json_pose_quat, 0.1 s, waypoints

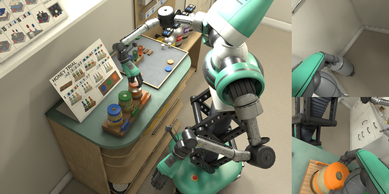R 464 -130 952, 1 1 -100, -65 76 0, 65, tips 15 6 124, 24 86 126, 6 86 125, -10 43 56, -22 41 51. L 350 455 970, 0 1 -100, -82 -57 0, 96, tips 15 12 123, 21 -106 124, 4 -106 125, -12 -107 122, -28 -104 102. Base. Camera 448 1001 2083, -3 -67 -74, -100 5 -1
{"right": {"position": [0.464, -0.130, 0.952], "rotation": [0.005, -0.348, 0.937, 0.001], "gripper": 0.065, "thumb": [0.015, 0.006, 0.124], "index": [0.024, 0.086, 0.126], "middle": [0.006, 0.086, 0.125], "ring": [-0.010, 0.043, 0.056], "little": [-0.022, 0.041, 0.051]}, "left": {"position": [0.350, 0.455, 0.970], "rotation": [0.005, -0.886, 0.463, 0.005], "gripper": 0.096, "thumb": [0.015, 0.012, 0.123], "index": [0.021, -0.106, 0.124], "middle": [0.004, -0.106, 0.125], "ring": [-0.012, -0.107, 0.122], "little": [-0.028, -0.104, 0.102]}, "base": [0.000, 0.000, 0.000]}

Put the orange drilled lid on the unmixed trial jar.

{"right": {"position": [0.464, -0.130, 0.948], "rotation": [0.004, -0.019, 1.000, -0.001], "gripper": 0.049, "thumb": [0.016, 0.037, 0.120], "index": [0.022, 0.070, 0.124], "middle": [0.007, 0.073, 0.123], "little": [-0.021, 0.040, 0.052]}, "left": {"rotation": [0.007, -0.885, 0.465, 0.005]}}
